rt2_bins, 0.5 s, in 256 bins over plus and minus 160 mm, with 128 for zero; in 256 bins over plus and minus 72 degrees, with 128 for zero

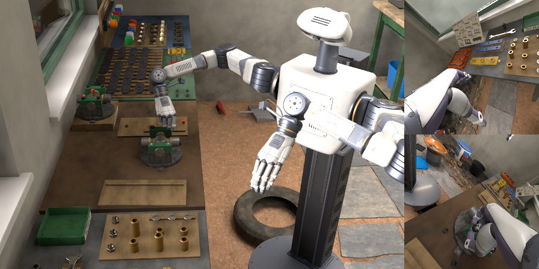R 231 -575 97, 0 1 -100, 46 89 1, 8, tips 16 31 106, 18 64 108, 6 43 74, -10 40 66, -22 39 59. L 475 73 300, 0 0 -100, -100 0 0, 96, tips 15 12 123, 21 -106 124, 4 -106 125, -13 -107 122, -28 -104 102. Base. Camera 1380 623 1085, -64 -56 -52, -67 75 1

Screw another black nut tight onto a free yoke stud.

0 136 129 128 128 128 128 237 127 127 129 128 128 128 128 128 128 128 128 128 128 128 128 128 128 128 128 128 128 0 128 128 128 128 128 128 128 128 128 128 128 128 128 128 128 128 128 128
